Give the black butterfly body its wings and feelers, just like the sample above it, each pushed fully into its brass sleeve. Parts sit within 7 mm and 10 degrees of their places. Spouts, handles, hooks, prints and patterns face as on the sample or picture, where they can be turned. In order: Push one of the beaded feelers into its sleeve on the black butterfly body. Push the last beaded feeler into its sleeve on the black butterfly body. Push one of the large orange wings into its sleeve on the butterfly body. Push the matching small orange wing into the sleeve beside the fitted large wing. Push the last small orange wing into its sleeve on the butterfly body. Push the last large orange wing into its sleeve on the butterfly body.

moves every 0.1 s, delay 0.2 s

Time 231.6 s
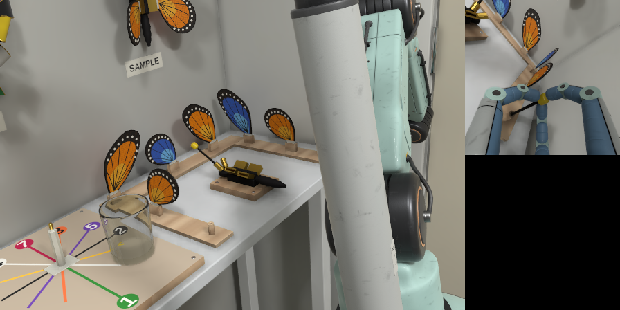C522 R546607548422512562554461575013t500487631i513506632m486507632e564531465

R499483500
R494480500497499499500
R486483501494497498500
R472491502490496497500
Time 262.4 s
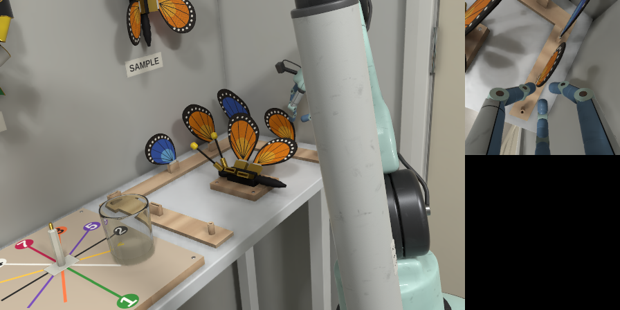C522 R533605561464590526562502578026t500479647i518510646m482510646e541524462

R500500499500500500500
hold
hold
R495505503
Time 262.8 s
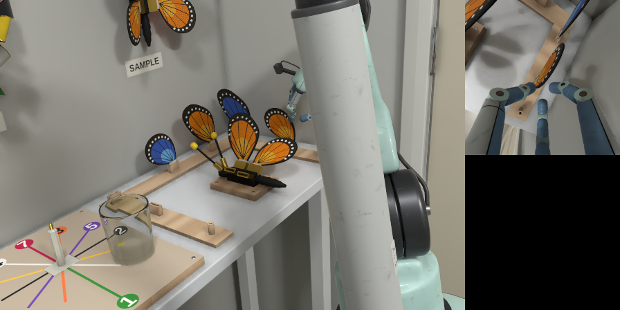C522 R534605561465590527562501578026t500479647i518510646m482510646e541523462

R490510506t500505500i496498500m504498500
R488513508
R490511508t500505500m504497500
R494505504t500505500i496498500m504497500
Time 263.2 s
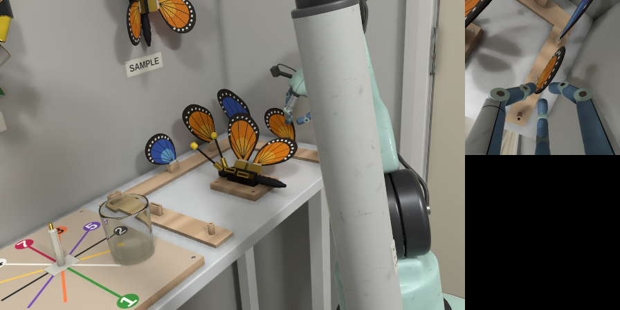C522 R530609563465590527562501578020t500482647i516509646m485509646e540526464

Rt500505500i496498500m504497500
R499500499t500505500i496498500m504498500
Rt500505500i496498500m504498500
Rt500505500i496498500m504498500
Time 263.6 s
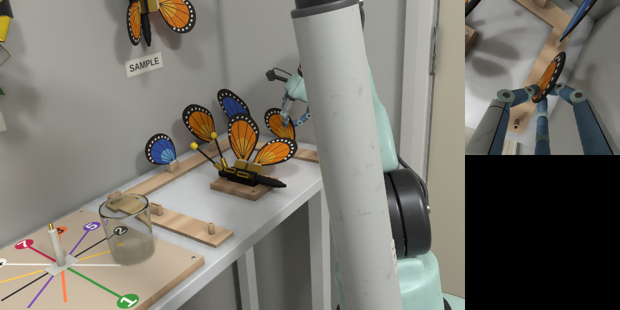C522 R528610564465590527562501578010t500488647i512507647m489506647e539527465

Rt500500499i496497500m504497500
Rt500504498i496497497m504497497
R500499500t500511494i488492492m512492492
R500493500t500518490i482489486m518488486
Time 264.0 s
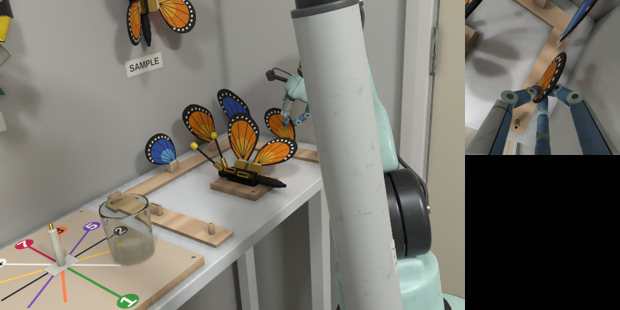C522 R528610564465590527562501578005t500489647i509506647m492506647e539527465

R500486500t500519489i482488487m518487486
R500481500
R499479500i484487488
R499486500
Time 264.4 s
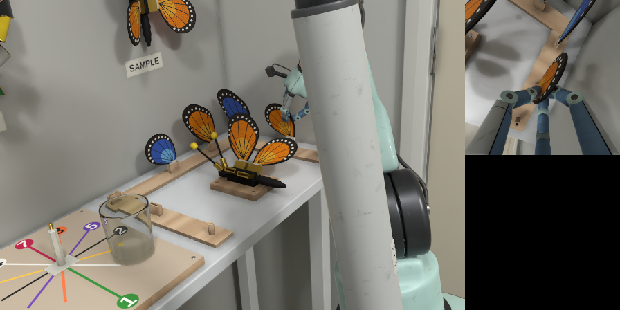C522 R528605564465590527562501578000t500491646i506505645m494505645e539525464

Rt500518489m517487487
hold
hold
R500495496499495498500
R499490490497490496500i485486488m516486487
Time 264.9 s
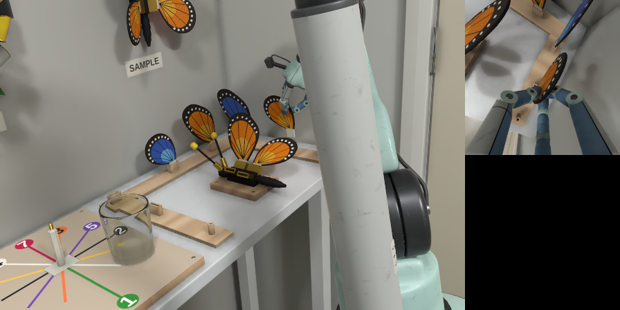C522 R528602564465590527562501578000t500491646i506505645m495505645e539525463

R499486485496487494500
R500484482495485492500
R501484481494484492500
R501486481494485492500
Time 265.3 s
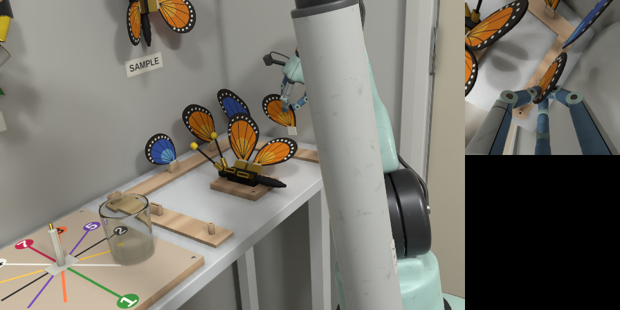C522 R528597558468593518549500587000t500491646i506505645m494505645e538524462

R500487480494484492500
R499487480494484492500i486486488m515485487
R498488480494485491500
R496490480493485491500
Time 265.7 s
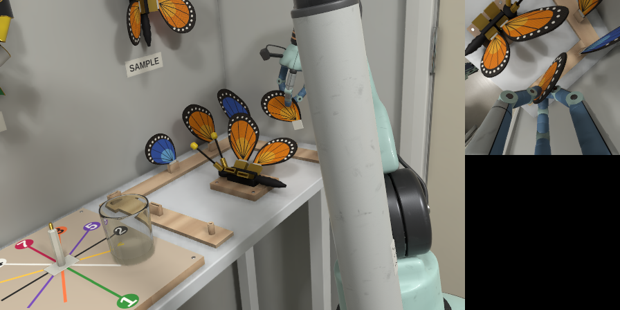C522 R529591549477597503527503596000t500491646i506505645m494505645e536522461

R494491481493484492500
R492492482493484492500
R491494482494485492500i487485489
R489496482493484492500
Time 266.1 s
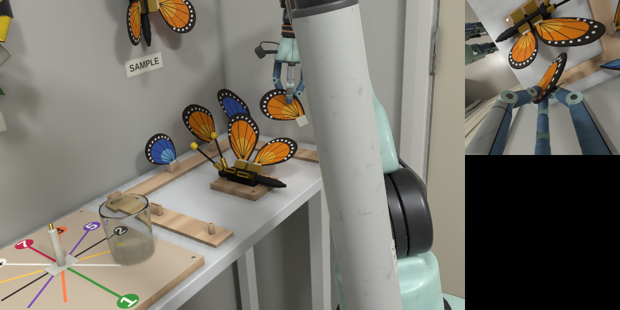C522 R527586541490599490505510599000t500491646i506504645m494504645e532522460

R489497483493484492500
R488499484493484492500t500518490i482489486m518488486
R486500484493485492500
R486501485493485493500
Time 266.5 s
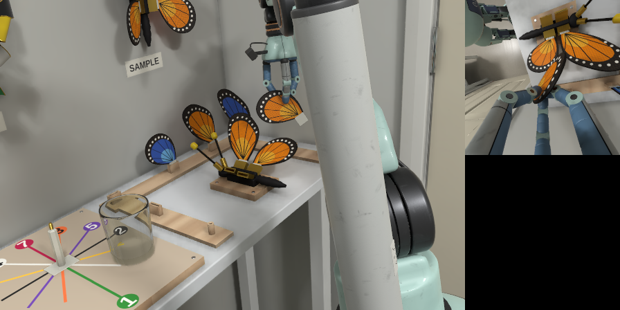C522 R523585532506598480483521596000t500491646i506504645m494504645e526521458

R486503485493484493500
R486504486494484492500
R485505486494484492500
R485507486493485492500
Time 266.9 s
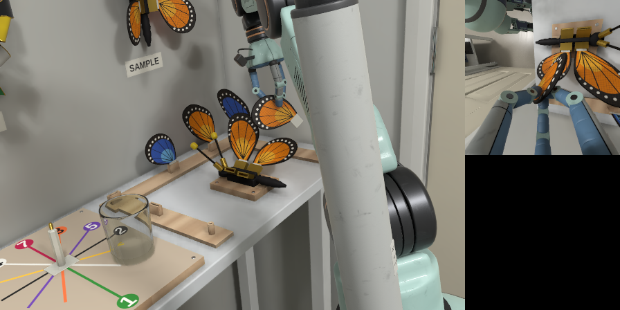C522 R517586526522594474464533587000t500491646i505505645m495505645e520522456

R486508486493485492500
R486509487493484493500
R486509487493484493500
R486509487493485492500
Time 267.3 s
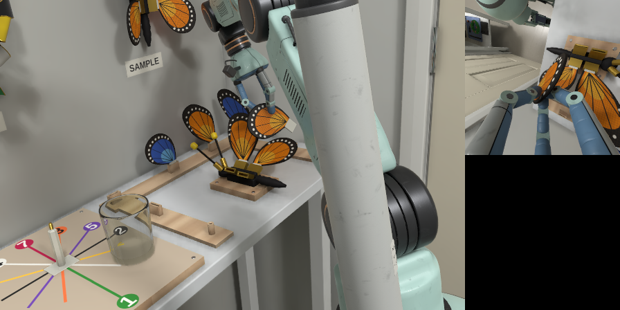C522 R512588519540588473449546573000t500491646i505505645m495505645e513522454

R486509487493485492500
R486511486493484492500
R487510486493484493500
R487510486493485493500
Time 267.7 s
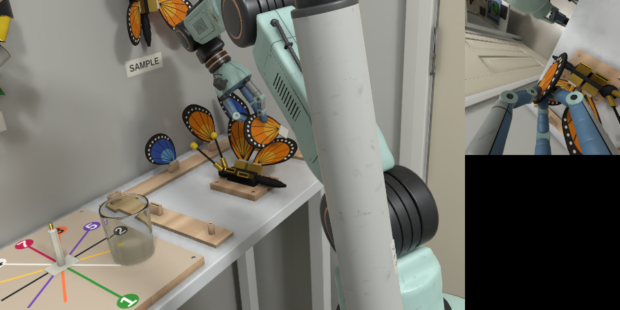C522 R506592514556579475440559554000t500491646i505505645m495505645e506524452

R486510486493485493500
R485510486493485493500
R484510485493484492500
R484510485493484492500
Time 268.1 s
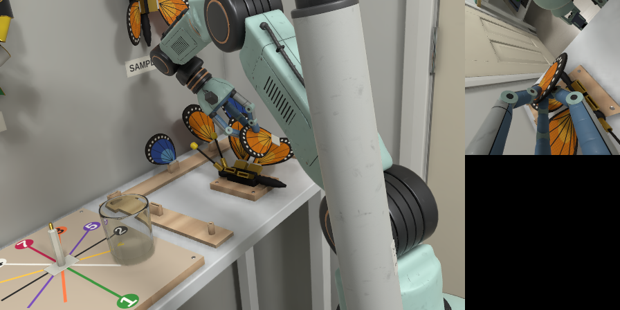C522 R501596508569570482437570532000t500491646i505505645m495505645e500524448

R485509485493485493500
R485509484493485493500
R484508484493485493500
R484509484493484493500
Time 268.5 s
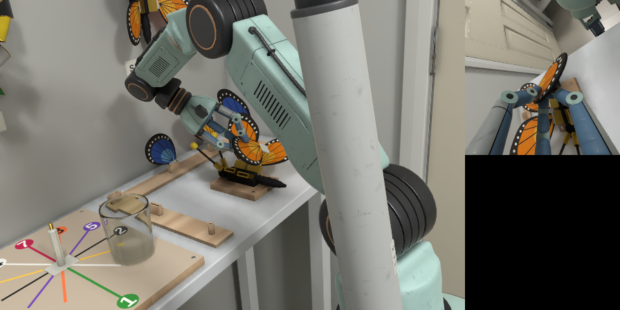C522 R494600501580560493440580509000t500491646i505505645m495505645e493525444

R485509485493484493500
R485509486493485493500
R486510487493485493500
R488511489494485493500
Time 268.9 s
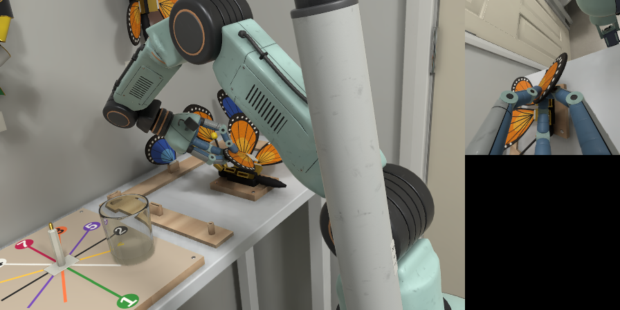C522 R488604495586551507450586487000t500491646i505505645m495505645e487527439

R492512492494485493500
R495512495494486493500
R498512498494489494500
R500510500496492496500
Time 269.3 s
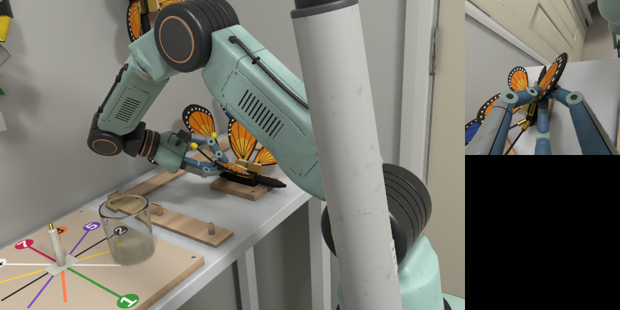C522 R483608491587543522465588469000t500491646i505505645m495505645e483528436

R501505501498496498500
hold
hold
R501500501
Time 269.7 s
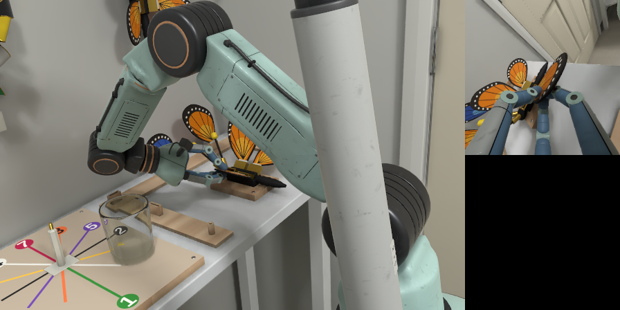C522 R483612491587540529473588461000t500491646i505505645m495505645e482529435

R502501502499499500500
R502502503
R503502504500500500500
R504503505
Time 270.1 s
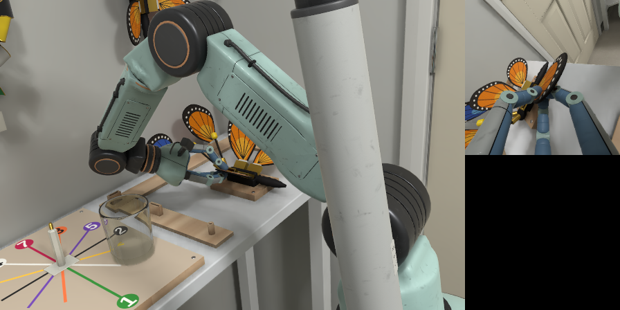C522 R484612492587540530473588460000t500491646i505505645m495505645e482529435

R504504505
R504504505
R504504505
R504504506
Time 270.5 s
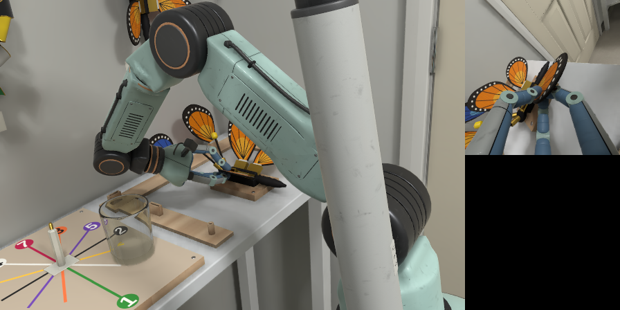C522 R485613494587540529473588461000t500491646i505505645m495505645e482530437

R505505507
R505505506
R505504505
R504503505
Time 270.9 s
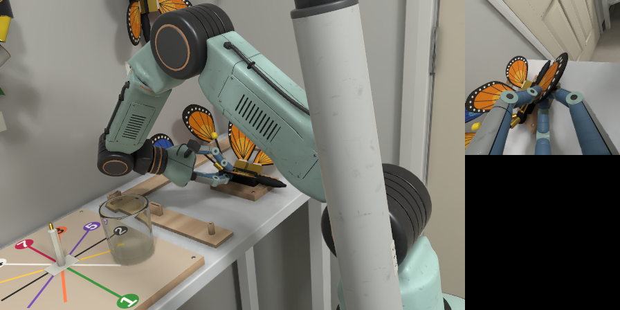C522 R487615496587540529473588461000t500491646i505505645m495505645e482531438

R503503504
Rm518488486
hold
hold
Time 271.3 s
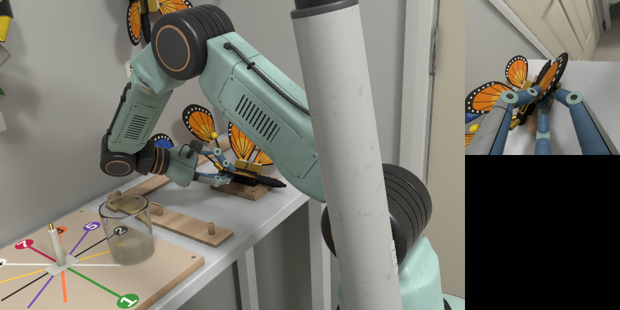C522 R487615496587540529473588461000t500491646i506505645m495505645e482531439

R500501501t500509495i491494494m510493494
R499500499t500499500i499500500m500499500
Rt500498500i502501500m498501500
Rt500496500i503502500m497502500
R499501500t500490500i509504500m491505500
R498500499t500489500i509504501m491504501
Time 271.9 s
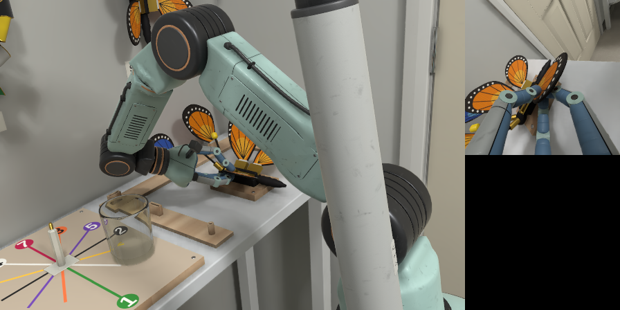C522 R487615496587540529473588461004t500489647i507506645m493506646e482531438

R491496496500501501500t500493500i508503501m491503501
R482491495501501503500i505502501
R474487500501501506500i503501501
R472483509501501510500
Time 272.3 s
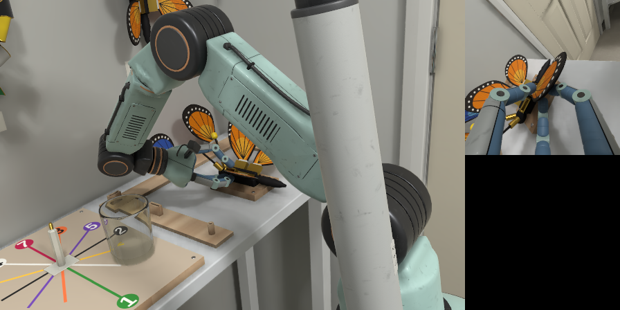C522 R484614495587541529472588461023t500479647i516510646m484510646e481531437

R479478521501500514500
R490474532502498517500
R499474537503498518500
R504475540503498518500
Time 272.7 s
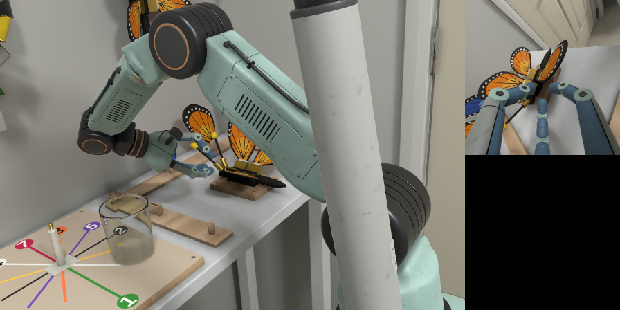C522 R474606501579554529457582462026t500479647i518511647m482510646e485527437

R506478539502497518500
R505479539503497519500
R505483539503497519500
R504486539503497518500
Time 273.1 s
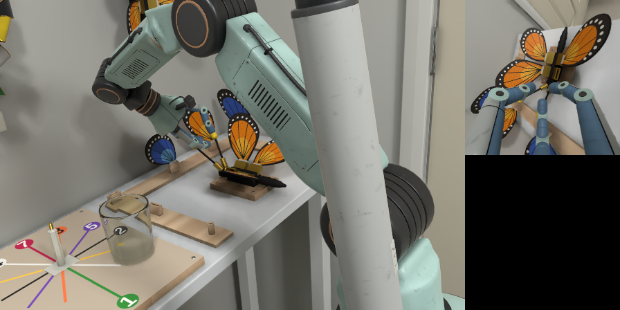C522 R475597518560573533437569464026t500479647i518511647m482510646e495521439

R503487541503498518500
R502487543503498518500
R499486545504498518500
R496485547504498517500
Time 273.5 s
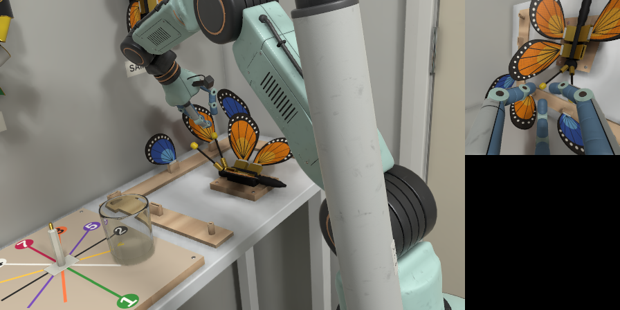C522 R475591536537585538422551464026t500479647i518511647m482510646e502519444

R490489547503499515500
R485496545503500513500
R484507535502500510500
R487514525501500507500
